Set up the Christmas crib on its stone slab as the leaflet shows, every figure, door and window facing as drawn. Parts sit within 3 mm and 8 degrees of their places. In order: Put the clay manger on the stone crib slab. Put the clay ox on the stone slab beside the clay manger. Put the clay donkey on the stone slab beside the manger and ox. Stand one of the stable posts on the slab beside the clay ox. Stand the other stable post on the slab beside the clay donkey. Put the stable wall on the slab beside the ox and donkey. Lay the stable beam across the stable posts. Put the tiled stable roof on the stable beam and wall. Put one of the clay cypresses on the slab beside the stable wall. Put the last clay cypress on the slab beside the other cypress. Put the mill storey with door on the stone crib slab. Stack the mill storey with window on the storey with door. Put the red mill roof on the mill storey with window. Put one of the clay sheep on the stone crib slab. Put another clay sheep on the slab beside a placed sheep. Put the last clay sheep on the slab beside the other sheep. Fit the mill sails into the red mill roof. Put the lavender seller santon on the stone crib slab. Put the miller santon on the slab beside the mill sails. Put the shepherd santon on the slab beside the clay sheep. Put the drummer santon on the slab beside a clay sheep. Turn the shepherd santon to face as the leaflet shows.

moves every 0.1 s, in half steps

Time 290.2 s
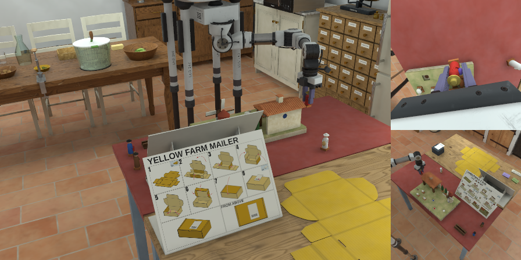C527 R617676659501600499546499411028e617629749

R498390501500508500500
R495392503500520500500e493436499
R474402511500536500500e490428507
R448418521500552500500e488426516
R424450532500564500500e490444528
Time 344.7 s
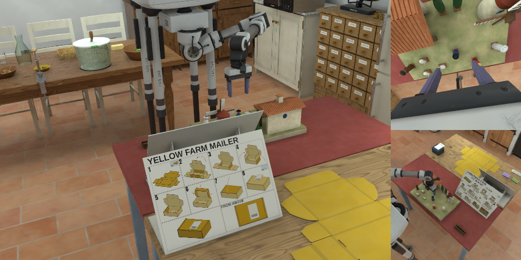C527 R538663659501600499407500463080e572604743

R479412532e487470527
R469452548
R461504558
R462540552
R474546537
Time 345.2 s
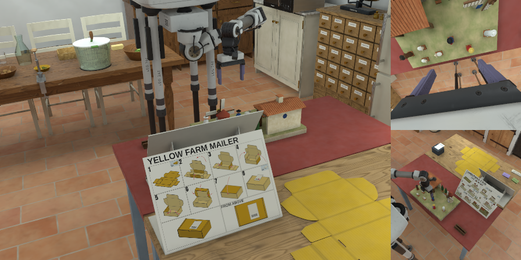C527 R530656671501600499407501463100e569601752

R486534521501500502500
R494516510
hold
R500500500
hold
R504490500500502500460
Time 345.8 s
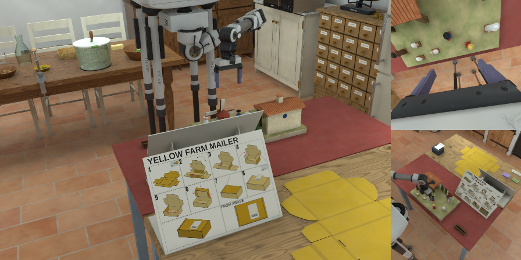C527 R528660673500600499407500463100e570603754

R513472502500506500460
R535468506500518500460
R567478511500540500500
R590490515500558500460
R595496517500572500470
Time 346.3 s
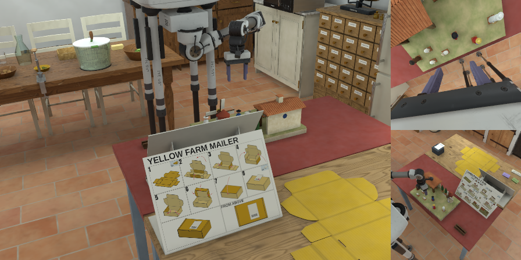C527 R541654675500600499401500488060e570609761

R591500517501578497500e495526537
R588500516501580497500e487496534
R588500516501580497500e486488528
R587502514500580500500e491498521
R590510515500580500500e493502517
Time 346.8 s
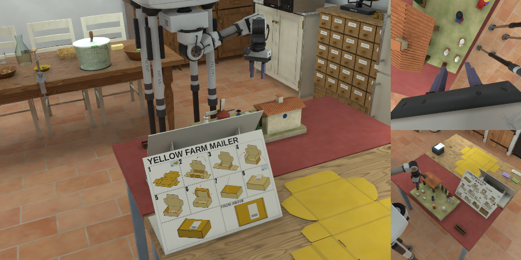C527 R564654680499600500418500557042e568612769

R593520516499582498500e499520512
R590540515499574498500
R580566514501558497500
R558584510501538497500
R530592504500518500500
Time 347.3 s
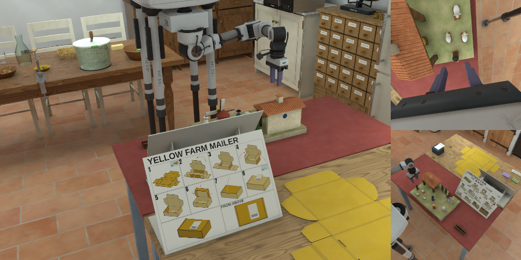C527 R585667683500600500461500592042e569622771

R509584500500506500500
R501568497
R499544498
R500520500
hold
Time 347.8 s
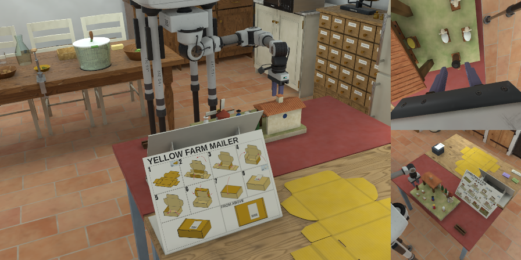C527 R587682683499600500464500593042e569629771

hold
hold
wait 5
R500528500
R498554501499498498500
R498562501
